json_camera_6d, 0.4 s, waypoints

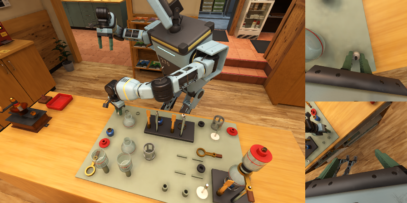R -328 -379 1034, -5 90 42, -79 -29 54, 110. L -224 72 985, 1 73 68, -71 -47 52, 22. Base. Camera 750, -1 -73 -68
{"right": {"position": [-0.328, -0.379, 1.034], "rotation": [-0.613, 0.310, -0.727, -0.789, -0.293, 0.541], "gripper": 0.110}, "left": {"position": [-0.224, 0.072, 0.985], "rotation": [-0.702, 0.493, -0.514, -0.712, -0.472, 0.520], "gripper": 0.022}, "base": [0.000, 0.000, 0.000]}

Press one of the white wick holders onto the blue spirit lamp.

{"right": {"position": [-0.328, -0.379, 1.033], "rotation": [-0.617, 0.305, -0.725, -0.786, -0.289, 0.547], "gripper": 0.110}, "left": {"position": [-0.196, 0.046, 0.946], "rotation": [-0.702, 0.493, -0.514, -0.712, -0.472, 0.520], "gripper": 0.000}, "base": [0.000, 0.000, 0.000]}
